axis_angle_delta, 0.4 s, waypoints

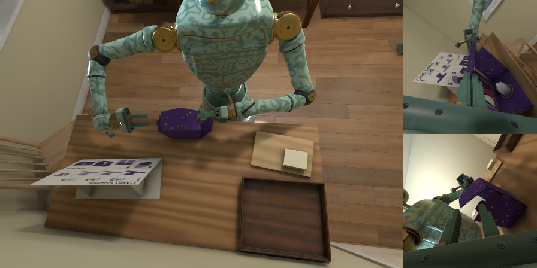R 396 -361 150, 3 100 0, 63 -2 -78, 32. L 390 -117 152, 10 -99 -6, -42 1 -91, 1. Base. Camera 758 -12 996, -32 -11 -94, 0 99 -12

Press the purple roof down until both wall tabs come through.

right position: 0.3 -0.6 -2.1; rotation: 0.02 1.00 0.00 37.5
left position: 0.1 -0.1 -0.4; rotation: 0.34 0.94 -0.06 1.5; gripper: 0.0
base: 0.0 0.0 0.0
